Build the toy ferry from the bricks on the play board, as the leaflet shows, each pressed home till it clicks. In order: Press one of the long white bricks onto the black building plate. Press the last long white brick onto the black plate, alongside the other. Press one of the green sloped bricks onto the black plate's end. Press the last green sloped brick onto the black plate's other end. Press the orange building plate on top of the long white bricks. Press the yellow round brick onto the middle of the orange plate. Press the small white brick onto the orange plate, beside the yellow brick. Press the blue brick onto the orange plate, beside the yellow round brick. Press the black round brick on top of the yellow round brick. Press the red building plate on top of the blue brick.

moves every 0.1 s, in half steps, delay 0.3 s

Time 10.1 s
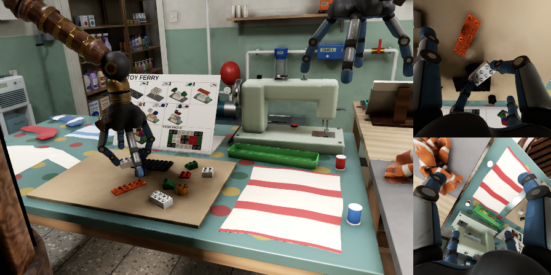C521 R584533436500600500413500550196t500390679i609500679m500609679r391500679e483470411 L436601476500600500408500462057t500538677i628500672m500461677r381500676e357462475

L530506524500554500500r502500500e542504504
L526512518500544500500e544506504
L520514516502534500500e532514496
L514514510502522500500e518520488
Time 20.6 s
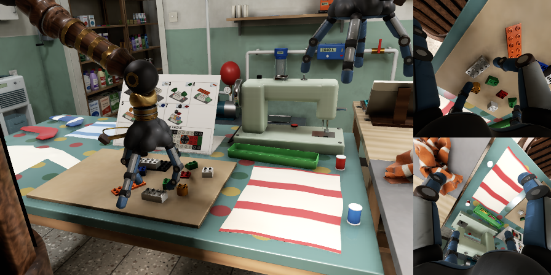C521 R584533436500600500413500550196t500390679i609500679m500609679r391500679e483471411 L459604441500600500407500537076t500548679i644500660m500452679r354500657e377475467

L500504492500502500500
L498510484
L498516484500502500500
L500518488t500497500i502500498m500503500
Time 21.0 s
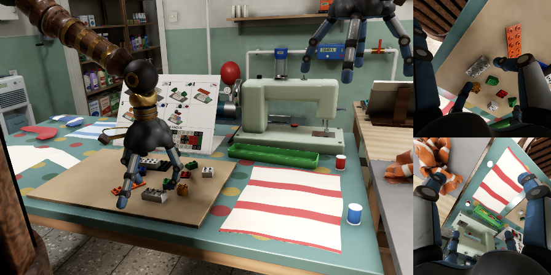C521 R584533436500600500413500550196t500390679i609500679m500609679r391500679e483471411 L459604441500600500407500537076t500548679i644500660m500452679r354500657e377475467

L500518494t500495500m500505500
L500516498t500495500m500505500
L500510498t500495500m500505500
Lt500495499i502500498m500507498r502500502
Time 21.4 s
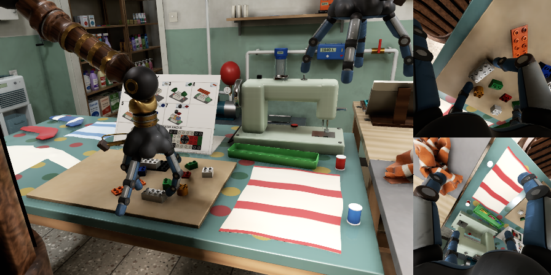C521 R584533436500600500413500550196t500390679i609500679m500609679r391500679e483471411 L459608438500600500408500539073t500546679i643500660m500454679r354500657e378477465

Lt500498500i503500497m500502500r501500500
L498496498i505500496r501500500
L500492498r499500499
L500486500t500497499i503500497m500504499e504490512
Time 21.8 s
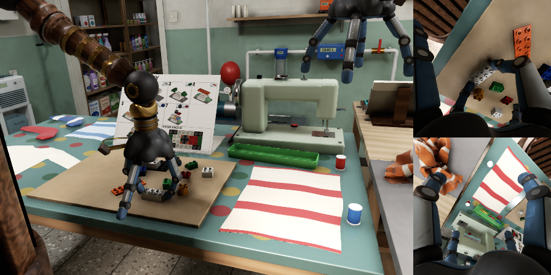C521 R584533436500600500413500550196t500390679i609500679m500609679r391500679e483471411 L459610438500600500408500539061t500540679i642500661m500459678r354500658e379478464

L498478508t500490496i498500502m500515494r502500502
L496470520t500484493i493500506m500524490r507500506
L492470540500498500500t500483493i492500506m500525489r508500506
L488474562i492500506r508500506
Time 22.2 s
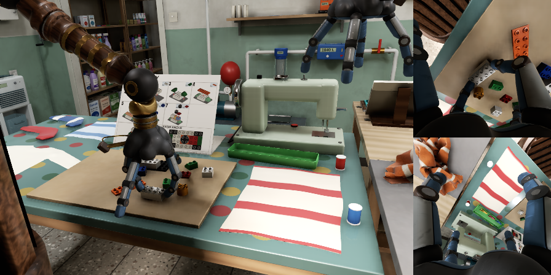C521 R584533436500600500413500550196t500390679i609500679m500609679r391500679e483471411 L459607439500600500408500539061t500540679i646500658m500459679r354500657e379477465

L486482582500496500500i492500506r508500506
L486488598i492500505m499523490r508500505
L484490602498496500500i492500505r508500505
L482492602500494500500i492500505r508500505
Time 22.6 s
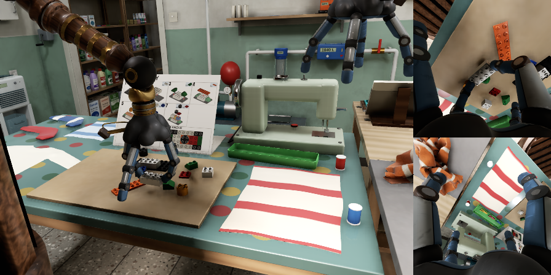C521 R584533436500600500413500550196t500390679i609500679m500609679r391500679e483471411 L457602450500600501407500538058t500539678i637500665m500461678r363500664e375472470

L482496602i492500505m500523490r508500505
L484498598500496500500i492500505r508500504e508478518
L486500588500496500500i492500504r508500504e512482514
L490502570i494500503r507500504
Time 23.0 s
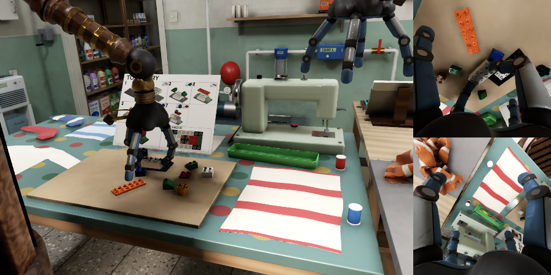C521 R584533436500600500413500550196t500390679i609500679m500609679r391500679e483471411 L453600476500600500406500534058t500538678i626500672m500461678r373500671e372464476

L492502546502498500500
L494500530i496500501m501522491r504500502
L496500516
L498500508
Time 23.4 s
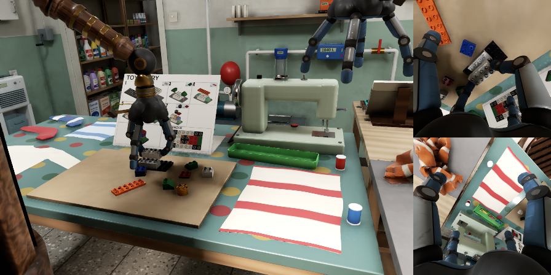C521 R584533436500600500413500550196t500390679i609500679m500609679r391500679e483471411 L451601492500600500405500532058t500538678i618500676m500461678r382500676e373462478

L500500502
hold
hold
hold
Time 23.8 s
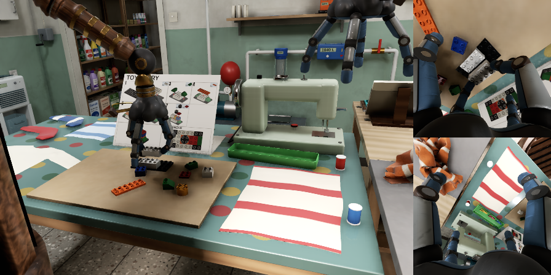C521 R584533436500600500413500550196t500390679i609500679m500609679r391500679e483471411 L450601495500600500405500532058t500538678i615500677m501461678r385500677e373462479

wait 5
L502502500498498502500
L504508500496496502500
L502512498
L502514496500498500500
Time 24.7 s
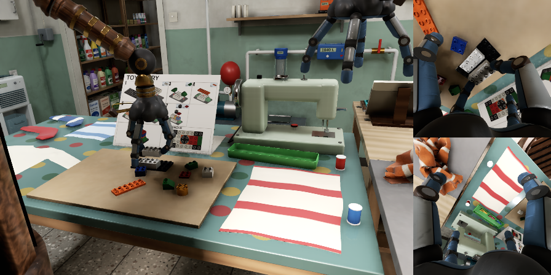C521 R584533436500600500413500550196t500390679i609500679m500609679r391500679e483471411 L450602495500600500405500531058t500538678i615500677m501461678r385500677e374462478

L498514494
L496512492
L498510494
L502508496
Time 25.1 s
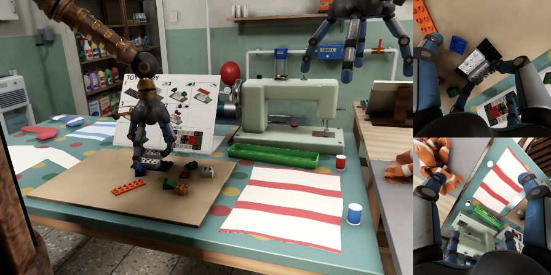C521 R584533436500600500413500550196t500390679i609500679m500609679r391500679e483471411 L451605495499600498404500529058t500538678i615500677m501461678r385500677e376464477

L502504496
L498500498t500485494m499522491
L500500496
L504502496
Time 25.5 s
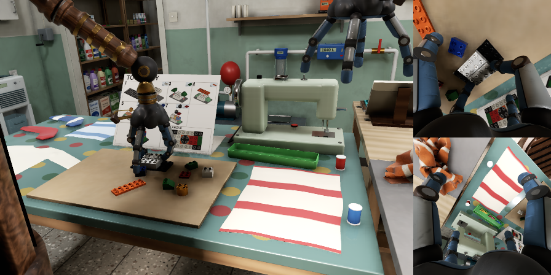C521 R584533436500600500413500550196t500390679i609500679m500609679r391500679e483471411 L450607494499600498404500529058t500538678i615500677m501461678r385500677e377465476

L502506496
L500510496
L500514496
L500518496
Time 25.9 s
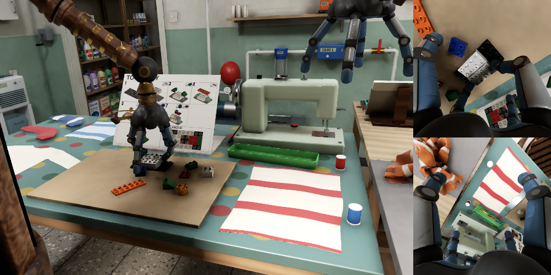C521 R584533436500600500413500550196t500390679i609500679m500609679r391500679e483471411 L451608494499600498404500529058t500538678i615500677m501461678r385500677e377466476

L500522494e522510492
L500524492t500484493m499523490e522512492
Lt500483493m499525490
L498522494t500480492m499528488
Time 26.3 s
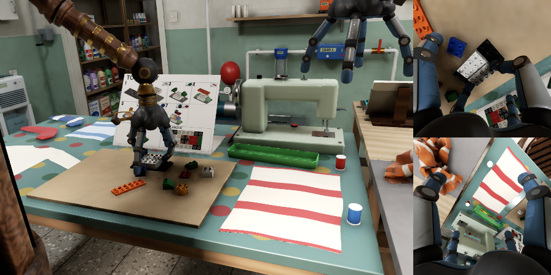C521 R584533436500600500413500550196t500390679i609500679m500609679r391500679e483470411 L451609494499600499404500529057t500538678i615500677m501462677r385500677e379466475

Lt500479491m499529487
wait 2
L500508496t500489497m500515495
L500496498t500500501m500501500
L500496498t500501500m500499500
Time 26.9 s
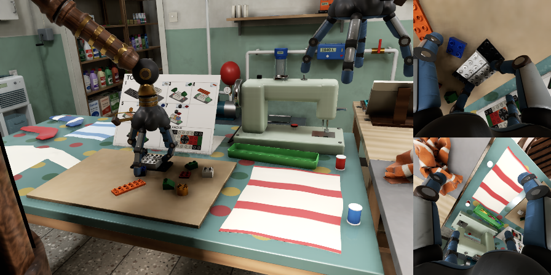C521 R584533436500600500413500550196t500390679i609500679m500609679r391500679e483470411 L451609495498600499404499529057t500538677i615500677m501462676r385500677e379466475

Lt500501499m500499500
Lt500501499m500499500
L498492496t500502500i502500499m500497500r498500499
L496472494t500504500i504500498m499496500r496500498
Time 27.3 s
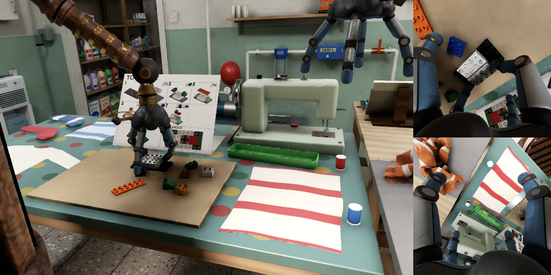C521 R584533436500600500413500550196t500390679i609500679m500609679r391500679e483471411 L451609495499600498404499530061t500541678i615500677m501460677r385500677e378466476

L496454494t500503500
L498466496i511500495m499497500r489500494
L498486498t500502501i514500492m500497501r485500492
Lt500502501i520500488m500497501r484500490
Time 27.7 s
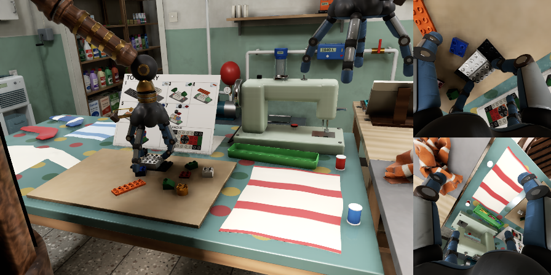C521 R584533436500600500413500550196t500390679i609500679m500609679r391500679e483471411 L450605494499600499404500529067t500544678i617500676m501457677r382500676e376465477

Lt500500501i521500486m500500501r480500486
Lt500493501m500506501
Lt500489500m500510500
Lt500488500m500511500
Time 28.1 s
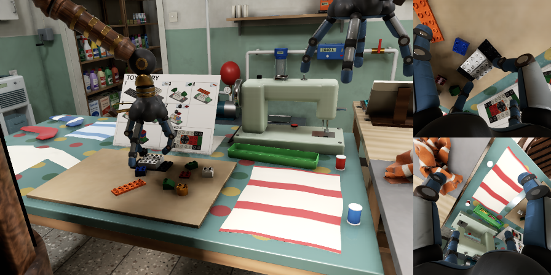C521 R584533436500600500413500550196t500390679i609500679m500609679r391500679e483471411 L450602494499600498404500529073t500546678i635500666m500454678r367500667e373462478

Lt500487500m500512500
Lt500488500m500511500
Lt500495500m500511500
Lt500495500m500505500
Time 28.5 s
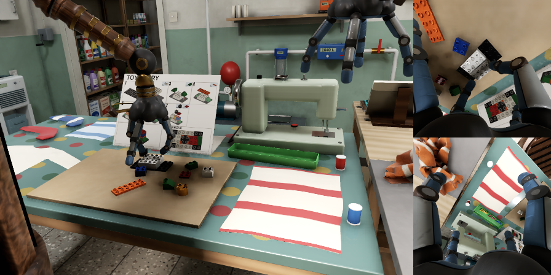C521 R584533436500600500413500550196t500390679i609500679m500609679r391500679e483471411 L450602494499600498404500529051t500534679i646500658m500464679r354500658e374462478

Lt500499500
Lt500495498i499500501m500504498r501500501
L500500498t500499500i501500500m500502500r499500500
L500508498t500497499i499500501m500504499r501500501
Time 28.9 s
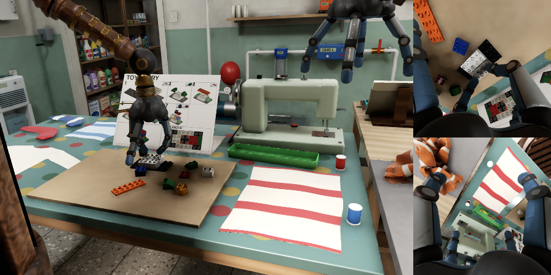C521 R584533436500600500413500550196t500390679i609500679m500609679r391500679e483471411 L450602494499600498404500529031t500525679i646500658m500474679r354500658e374462478

L500514496t500496498i495500504m500507497r504500504
L500516496t500501500i499500500m500500501r501500500
L502518494i504500496m500498501r498500498e520510494
L502524494t500506503i503500497e522512492
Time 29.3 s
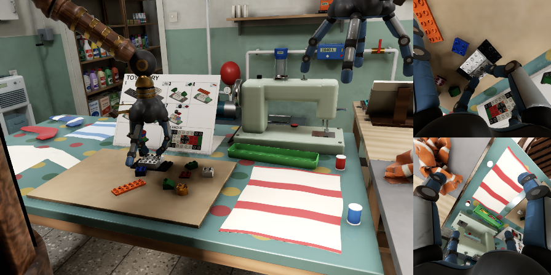C521 R584533436500600500413500550196t500390679i609500679m500609679r391500679e483471411 L450603494499600498404500529026t500522678i645500659m500477678r355500659e374463478

L502528496t500507505m500496502
L504528494t500508505i505500495m500497502
L504526494t500505503i506500495m500502499r503500502
Lt500503502i502500499m500505497r507500506
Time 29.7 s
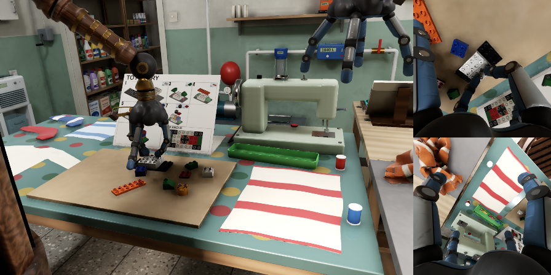C521 R584533436500600500413500550196t500390679i609500679m500609679r391500679e483470411 L449605494498600499404499529019t500518674i640500663m500480677r354500658e376463477

Li496500503m500505498r508500506
Lt500500502i492500506m500507497r508500506
Lt500499501i492500506m500506498r508500506
Li492500506r508500505
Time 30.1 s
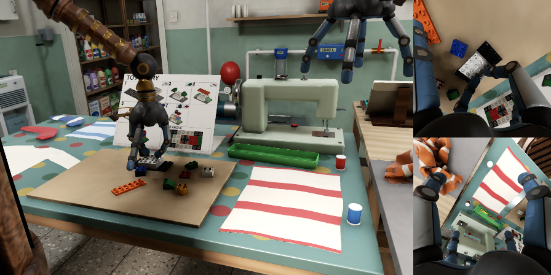C521 R584533436500600500413500550196t500390679i609500679m500609679r391500679e483470411 L450606494499600499404499529013t500517674i640500663m500485674r360500662e377464477

Lt500501501i492500505m499503500r508500505
L494516498t500502502i495500503m499501501r508500505
L498504498t500503502i498500501m499500501r508500505
L502492498t500504502i496500502m499499501r508500505
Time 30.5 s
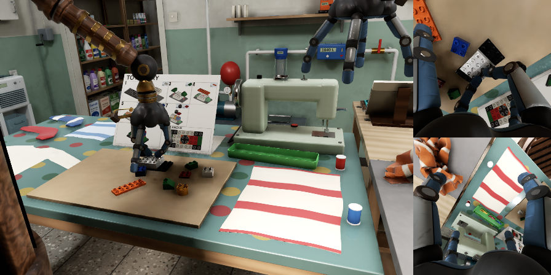C521 R584533436500600500413500550196t500390679i609500679m500609679r391500679e483470411 L451606494500600499404500529010t500516674i632500669m501486673r368500668e376465477

L504480496500498502500t500505503m500498502r508500504
L510472494500492500500i497500501m500497502
L518476490500484500500t500505502i505500497m500494503r496500498
L532484486500476502500t500508502i515500490m500488503r484500491
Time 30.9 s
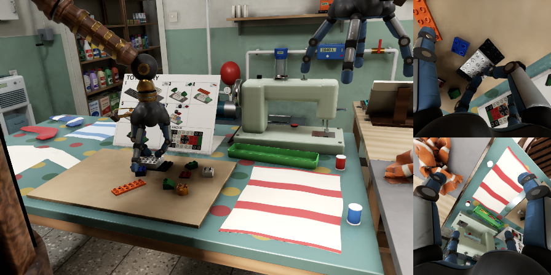C521 R584533436500600500413500550196t500390679i609500679m500609679r391500679e483471411 L451605494499600498404500529013t500518675i626500673m500486674r377500674e376464477

L546490482502464502500t500510502i521500485m500485503r478500486
L558494480502454500500t500508501i515500489m500488502r481500487e542520486
L564500476502448500500i510500492r487500490e550524482
L568504476502446500500e556528476
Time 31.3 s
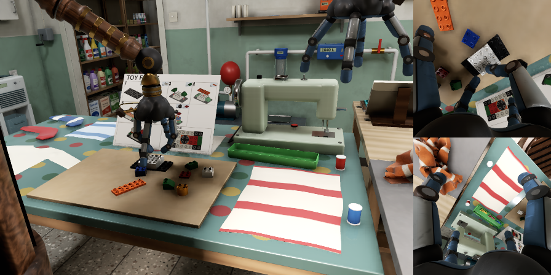C521 R583533436500600500413500550196t500390679i609500679m500609679r391500679e482471411 L456601492499600498401499514029t500526678i633500668m500478677r371500670e377464477

L566506476502446500500e556528472
L560506476502450498500r499500499e554524472
L550506480502460498500e546520476
L538506486502468498500e540514482
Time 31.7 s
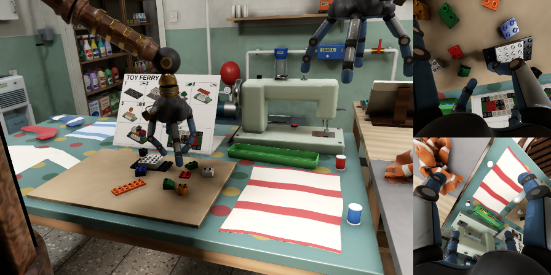C521 R584533436500600500413500550196t500390679i609500679m500609679r391500679e483471411 L471601487499600499403499474044t500532679i646500658m500469679r355500659e386469473

L526506488502478500500r498500498e530510486
L516504492502488500500e522506488
L510502496500492498500
L506500498500496498500
